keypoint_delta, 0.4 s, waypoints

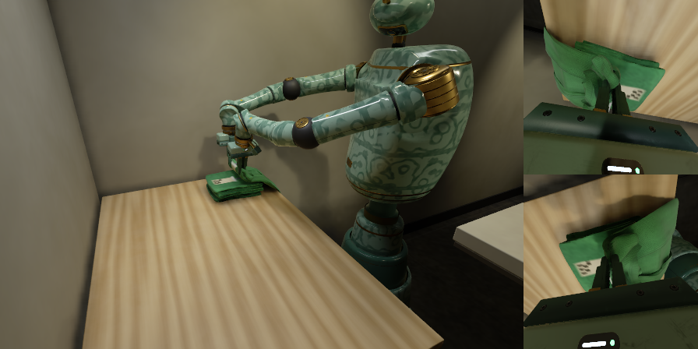R -130 434 1146, 1 100 -4, 91 1 42, 6. L -81 435 1043, -10 97 21, -91 0 -42, 7. Base. Camera 560, 0 40 92, 100 0 0

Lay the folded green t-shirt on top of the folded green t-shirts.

R500500500504499501496499497 L500500499505499503497499499 B541522501
